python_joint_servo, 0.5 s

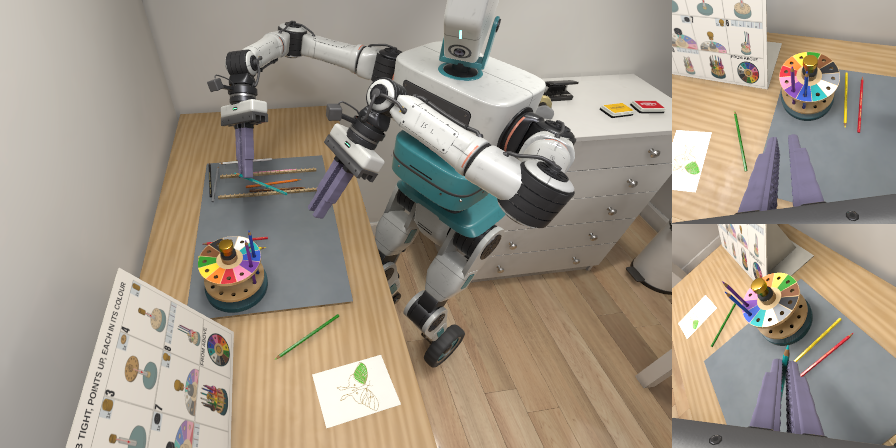R joints 101 65 -91 101 -71 60 -156, 543 -220 1044, 38 52 -77, 27 -86 -44, 6. L joints 107 24 -83 109 76 -89 75, 507 27 1087, 55 -10 -83, -17 -99 0, 13. Torso joints 344. Base. Camera 854 503 1640, -45 -54 -71, -78 63 2
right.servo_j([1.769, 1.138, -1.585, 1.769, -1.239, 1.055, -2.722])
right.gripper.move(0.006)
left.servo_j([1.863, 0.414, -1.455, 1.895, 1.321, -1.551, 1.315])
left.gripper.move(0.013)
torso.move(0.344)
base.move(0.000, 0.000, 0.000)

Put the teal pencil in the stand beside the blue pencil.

right.servo_j([1.725, 1.092, -1.544, 1.869, -1.428, 0.776, -2.766])
right.gripper.move(0.000)
